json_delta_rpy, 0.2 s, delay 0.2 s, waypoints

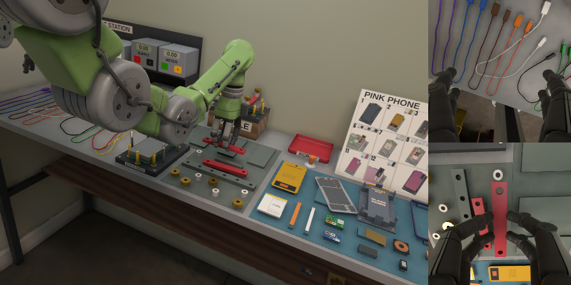R 612 -169 68, 0 0 -100, 99 12 0, 17, tips 18 -15 146, 18 17 146, -18 17 146, -18 -16 146. L 497 479 146, 0 0 -100, 50 -87 0, 126, tips 18 74 147, 18 -74 147, -18 -74 147, -18 74 147. Base. Camera -122 -545 498, 77 43 -46, 54 -84 11

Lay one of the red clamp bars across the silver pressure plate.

{"right": {"position": {"x": -31.8, "y": 86.5, "z": 40.0}, "rotation": {"roll": -0.1, "pitch": 0.1, "yaw": 0.4}, "grip": 0.02, "thumb": {"thumb_x": 0.0, "thumb_y": 9.5, "thumb_z": -4.1}, "index": {"index_x": 0.0, "index_y": -14.3, "index_z": -5.5}, "middle": {"middle_x": 0.0, "middle_y": -14.4, "middle_z": -5.5}, "ring": {"ring_x": 0.0, "ring_y": 12.9, "ring_z": -5.1}}, "left": {"position": {"x": -0.3, "y": 1.4, "z": 0.0}, "rotation": {"roll": -0.3, "pitch": -0.1, "yaw": -0.1}}, "base": {"forward": 0.1, "left": 0.0, "turn_left": 0.0}}
